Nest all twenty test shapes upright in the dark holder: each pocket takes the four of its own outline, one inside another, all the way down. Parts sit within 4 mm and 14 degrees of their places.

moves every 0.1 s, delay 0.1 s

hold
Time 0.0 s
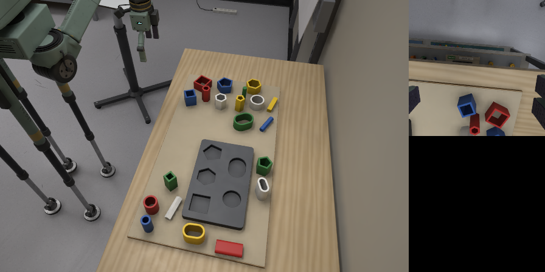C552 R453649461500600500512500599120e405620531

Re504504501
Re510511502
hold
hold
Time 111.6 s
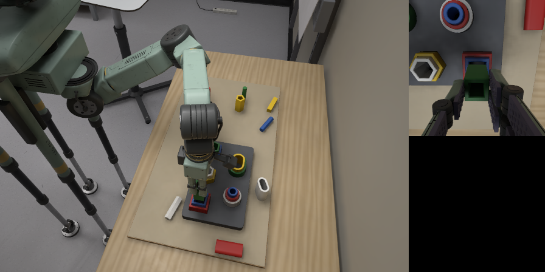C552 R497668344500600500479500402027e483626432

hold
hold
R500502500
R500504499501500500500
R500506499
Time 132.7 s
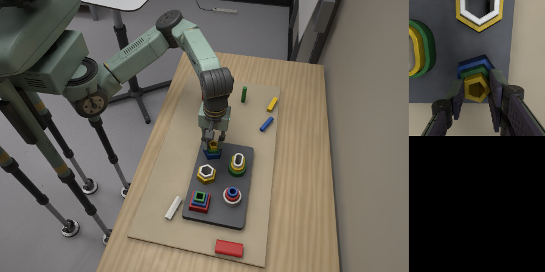C552 R507683389500600500402500521034e474637472

hold
hold
hold
R500492501
R500483503
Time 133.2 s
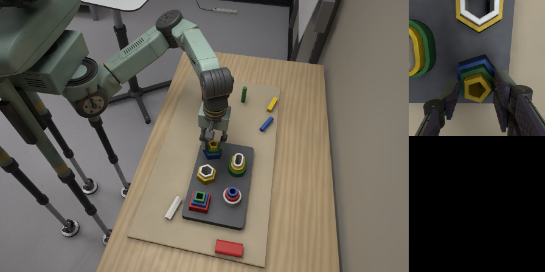C552 R507683389500600500402500522040e474637472

R498480514500501500500
R497483526500503500500
R497489539500506500500
R496496548500508500500
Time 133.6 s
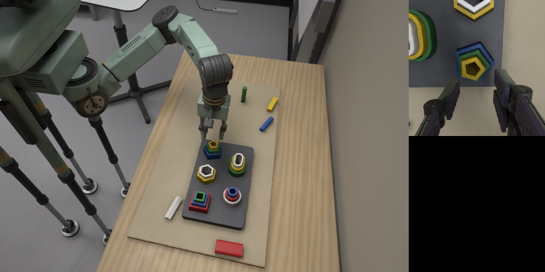C552 R506675397501600500403501525040e468635479

R495500551500509501500
R495501551501509501500e468504531
R495501551501509500500e463498529
R494501551500509500500e463501527
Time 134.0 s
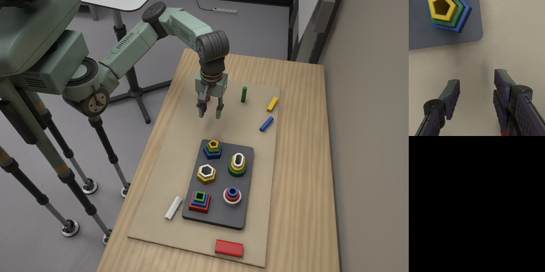C552 R505675420500600500407500538040e454638494

R495501552500509501500e461497523
R496501550501509501500e465500519
R496502549501508500500e465499516
R496505544500506500500e466496513
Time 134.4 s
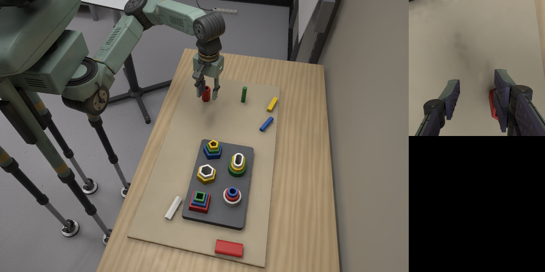C552 R503675439500600500413500549040e442639502

R497507532e476499509
R498508518501501500500
R499506508
hold
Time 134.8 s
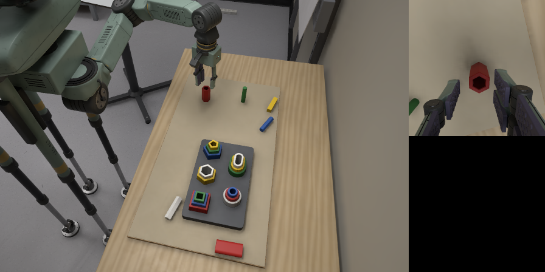C552 R502678454500600500416500554040e431639506

R500500500
hold
R501501500
R500507500
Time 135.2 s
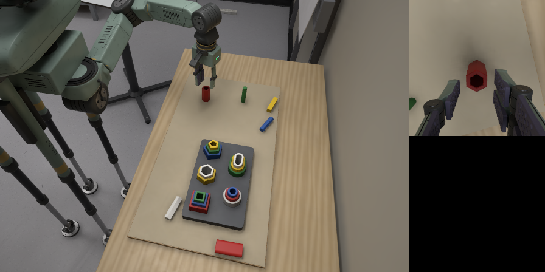C552 R501678454500600500416500554040e431639506

R500513499
R500514500
R500512500
R500507500
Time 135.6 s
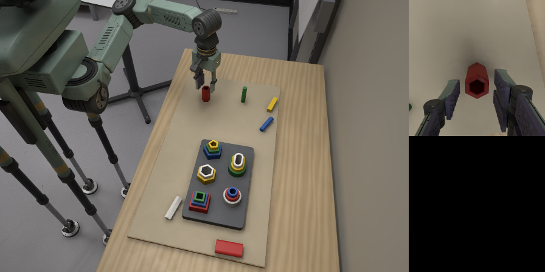C552 R502683454500600500416500554040e431642507

hold
hold
R500500500500500500479
hold
hold
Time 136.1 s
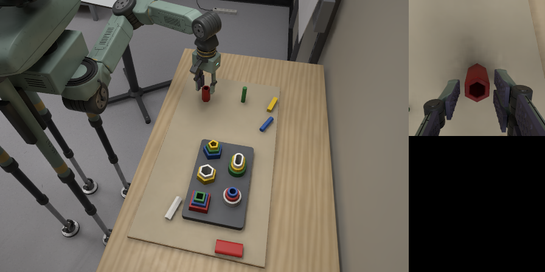C552 R502685454500600500416500554039e431643507

hold
hold
hold
hold
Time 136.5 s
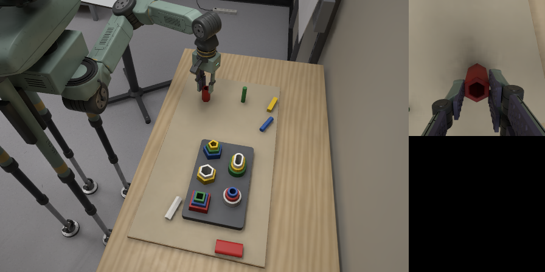C552 R502685454500600500416500554027e431643507

hold
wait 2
R500491500
R500481500
R500469499
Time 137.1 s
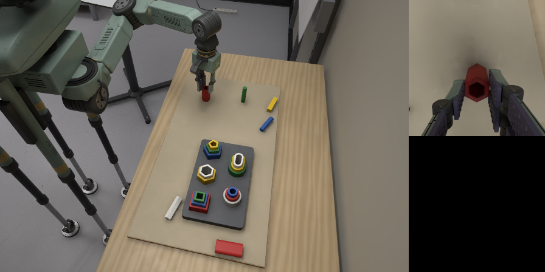C552 R502682454500600500416500554027e431641507

R501461495
R501464484500499501500
R500472471500497501500
R500484460500496500500
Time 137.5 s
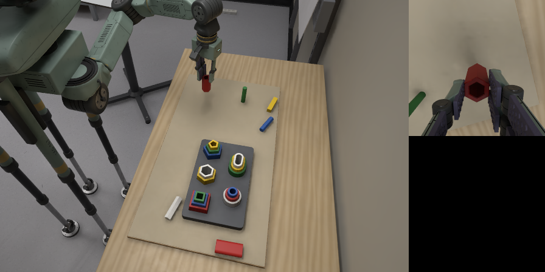C552 R502668451500600500415500553027e433634504

R501493452500494500500
R501498449500493500500e521481479
R500499449499494500500e526490479
R500500448499494499500e533499479
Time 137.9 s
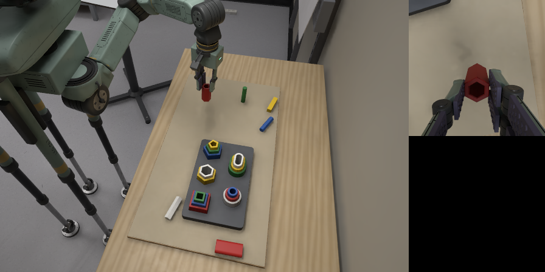C552 R502664432499600501411499546027e443626495

R501500449499494500500e533498476
R501500449499493500500e535501473
R500500449500493500500e534502471
R500500449500494500500e535506468
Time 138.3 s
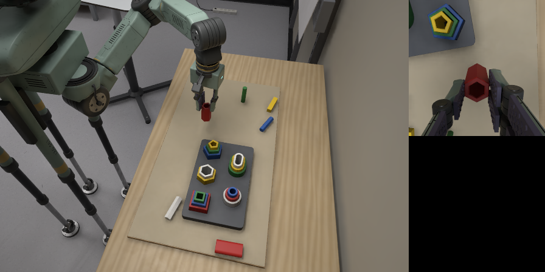C552 R502664409499600500407499537027e457625484

R501500450499494499500e530502466
R501501450499494499500e525497464
R501500450500494500500e527503461
R500503453500495500500e525506462
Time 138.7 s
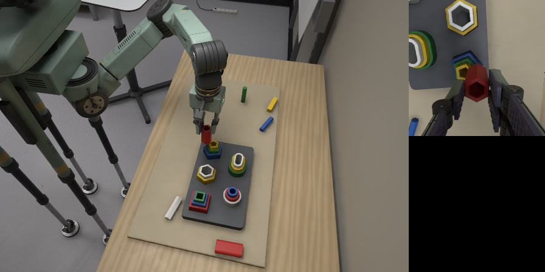C552 R501664383499600501404499527027e474626463

R500506457499496500500
R500509470499498499500
R500510483
R501507494
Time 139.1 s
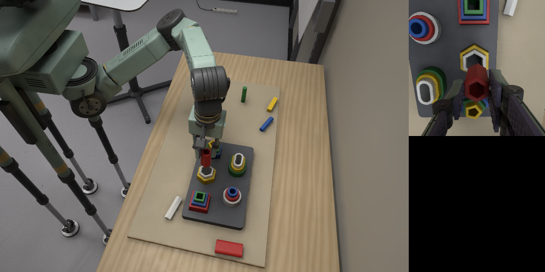C552 R501666368499600501402499522027e479626453

hold
R500500500
hold
hold
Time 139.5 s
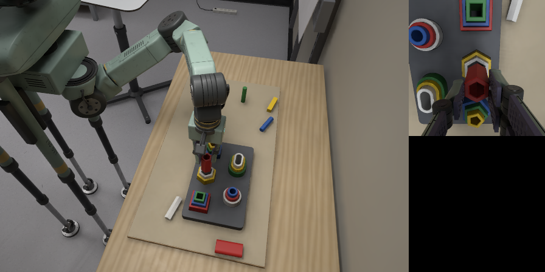C552 R501668366500600500402500522027e480627452

R500502501
R500504501500499499500
R500506500
R500506500
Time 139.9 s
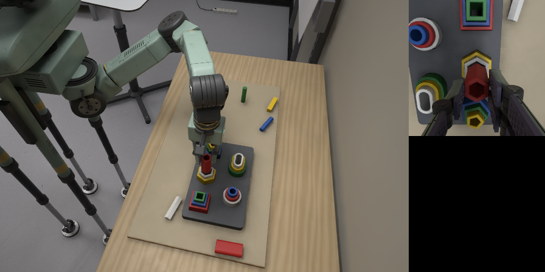C552 R501669366501600500402501521027e480627452

R500506500
R500506500
R500505500
R500505500
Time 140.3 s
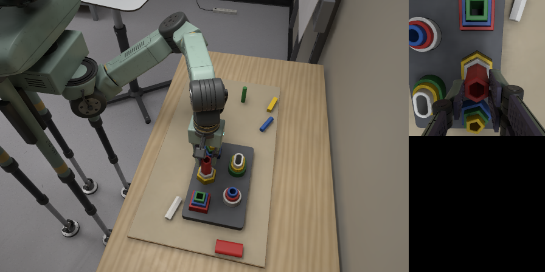C552 R501672366501600500402500521027e480628452

R500505500
R500505500
R500506500
R500506500
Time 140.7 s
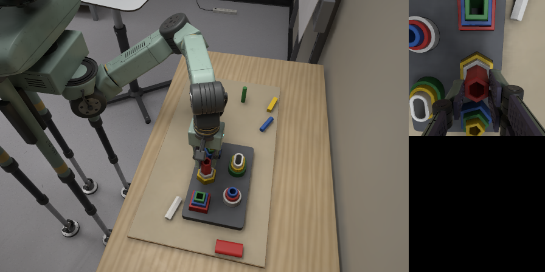C552 R501674366500600500402500521027e480629453

R500505500
R500505500
R500506500
R500506500
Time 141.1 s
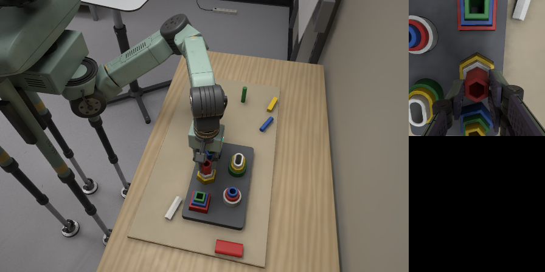C552 R501677366501600500402501521027e481630453

R500505500
R500505500
R500506500
R500506500
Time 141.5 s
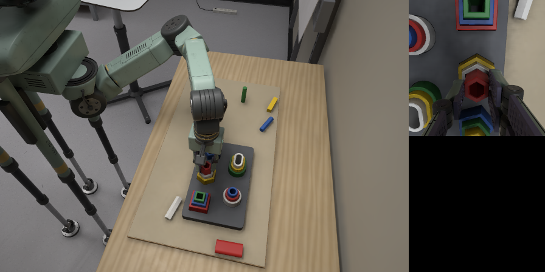C552 R501680366500600500402500521027e481631454

R500505500
R500505500
R500505500
R500505500
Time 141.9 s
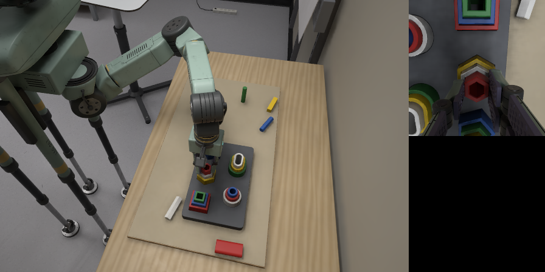C552 R501682366501600500402501521027e482632454

R500504500
hold
hold
R500500500500500500512
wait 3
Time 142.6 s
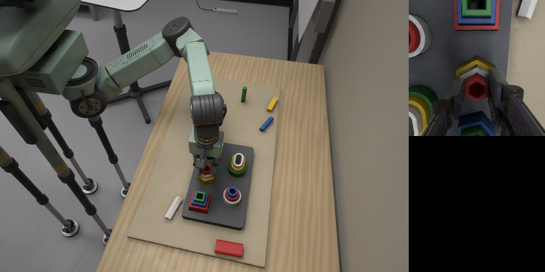C552 R501683366501600500402501521027e482633454

hold
hold
hold
hold
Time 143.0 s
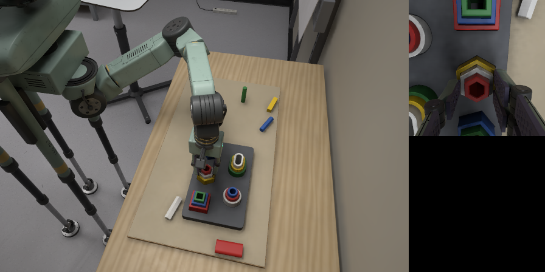C552 R501683366501600500402501521039e482633454

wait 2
R500492501
R501483503
R506480513
R511481526
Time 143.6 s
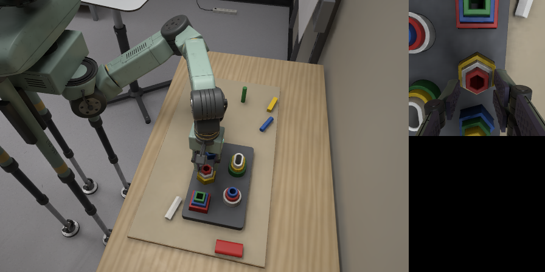C552 R502677369501600500402501521039e480631455

R516487539
R519493546
R520498549501501500500
R520499549
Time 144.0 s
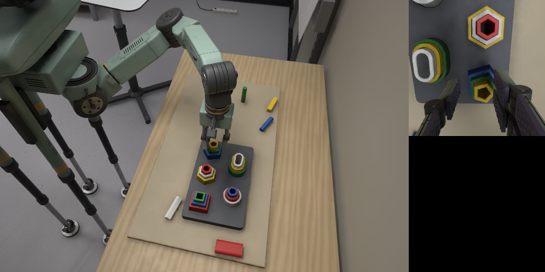C552 R509673385501600500402501522039e476632465

R520499550
R520499549
R521499550
R520499549
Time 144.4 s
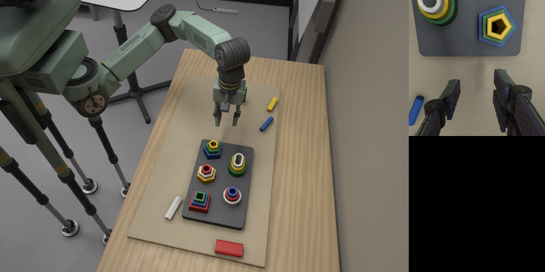C552 R519673407501600500403501522039e470635477

R520499549
R520499550
R520500549500500501500
R520500548
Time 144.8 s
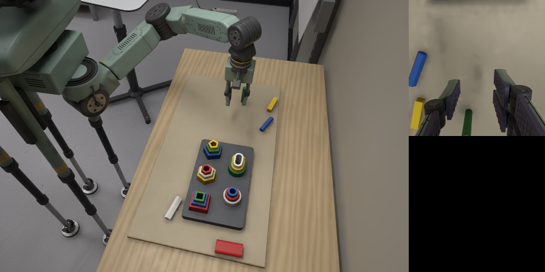C552 R528673429500600500403500522039e464638486

R520501547e490496507
R517502542e490489504
R513505533501500499500e492494504
R508508520
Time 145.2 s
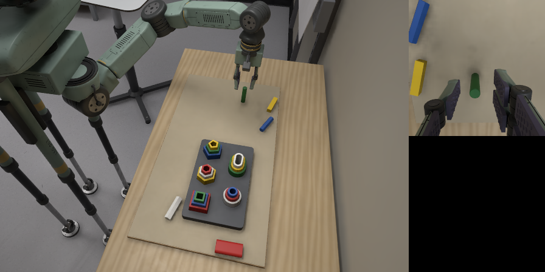C552 R536673448499600500403499522039e460638489

R504506508
R501501501
hold
hold
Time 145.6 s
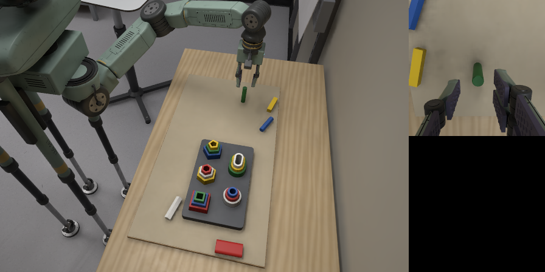C552 R537675452500600500403500522039e459638490

R500508500500500500489
R500515500
R500516500
R500512500
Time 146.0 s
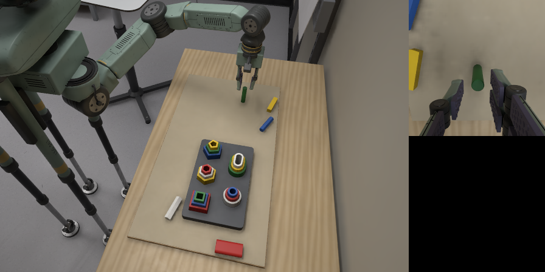C552 R537679452500600500403500522029e459640491

R499507500
hold
R500500500
hold
R500500500500500500480
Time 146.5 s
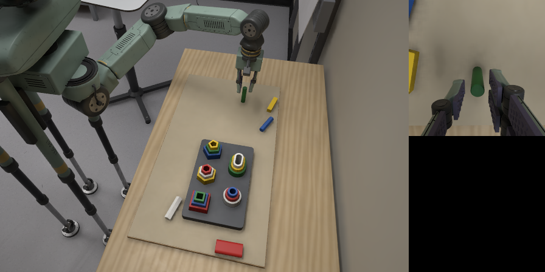C552 R537682452500600500403500522028e459641491

hold
hold
hold
hold
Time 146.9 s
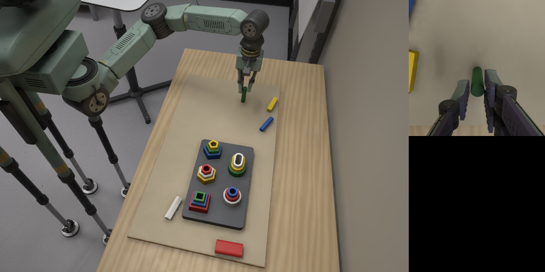C552 R537682452500600500403500522015e459641491

hold
hold
hold
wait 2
R500491500
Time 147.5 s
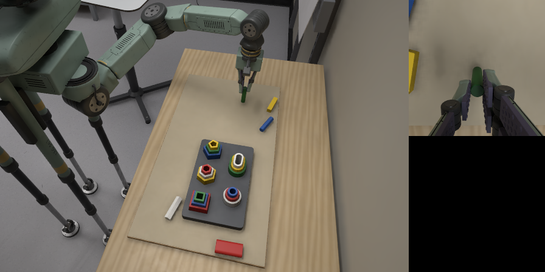C552 R537682452500600500403500522014e459641491

R500481499
R499472494
R498467486
R496472472
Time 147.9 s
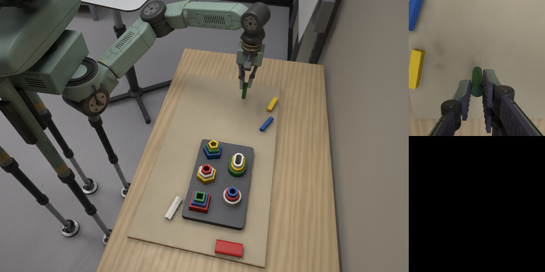C552 R537673450500600500403500522014e460636488

R494481460
R493490453
R492494449
R492496450
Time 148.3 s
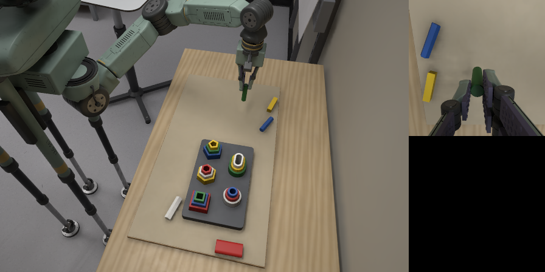C552 R534665435500600501403500522014e463632483

R492496450
R492497449
R493497450
R492497449
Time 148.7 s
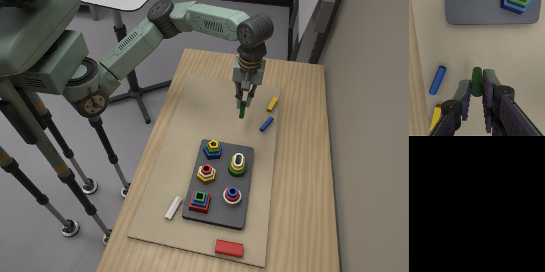C552 R531664413500600501403500522014e469629473

R492497449
R493497450
R493496450
R492496450
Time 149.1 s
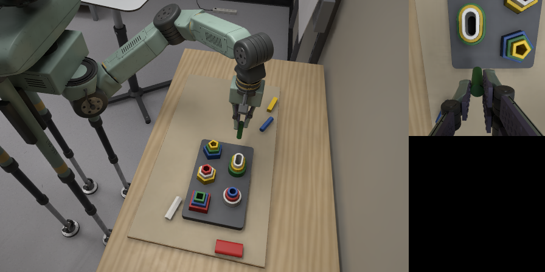C552 R527662390500600501403500522014e476627460

R491496449
R492497449
R493497451
R493499452
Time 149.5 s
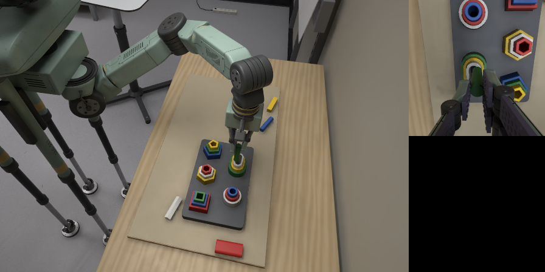C552 R523661368500600501403499522014e481625443

R493501457
R495504468
R497506482
R499505493
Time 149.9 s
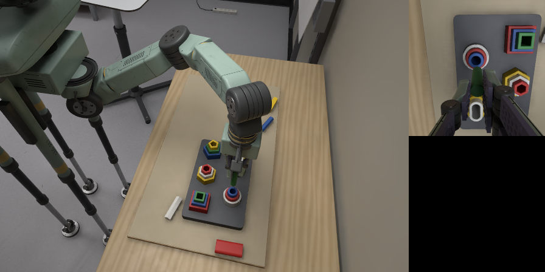C552 R520661350500600501403500522014e483625428

hold
R500500500
hold
R500500500
R500502500
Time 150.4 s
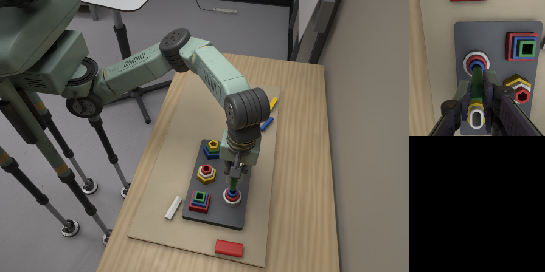C552 R519662348500600500403500522014e483625427

R500505500
R501506500500500499500
R501506500
R500505500
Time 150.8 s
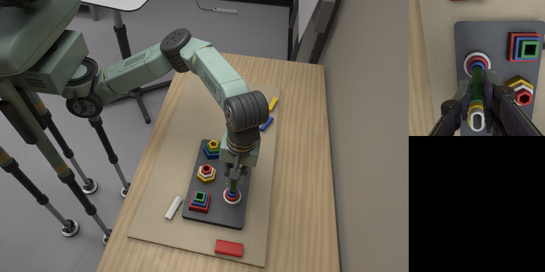C552 R520664348501600500403501522014e484626427

R500505500
R500506500
R500506500
R500506500
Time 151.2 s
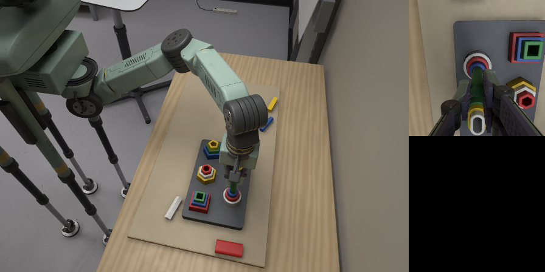C552 R520667348501600500403501522014e484627428

R499505500
R499505500
R500505500
R500506500
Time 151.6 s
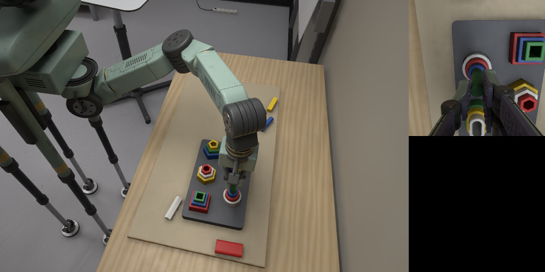C552 R520669348501600500403501522014e484628429

R500506500
R500506500
R500505500
R500505500
